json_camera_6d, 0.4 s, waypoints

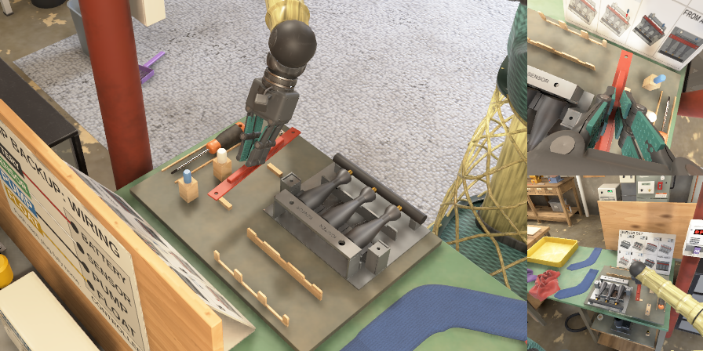R -21 -42 1398, -32 87 38, -75 -48 45, 11. Camera 1108, 1 -70 -72
{"arm": {"position": [-0.021, -0.042, 1.398], "rotation": [-0.573, 0.136, -0.808, -0.753, -0.477, 0.454], "gripper": 0.011}}

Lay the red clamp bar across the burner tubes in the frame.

{"arm": {"position": [0.029, -0.012, 1.371], "rotation": [-0.184, 0.272, -0.945, -0.976, -0.163, 0.144], "gripper": 0.000}}
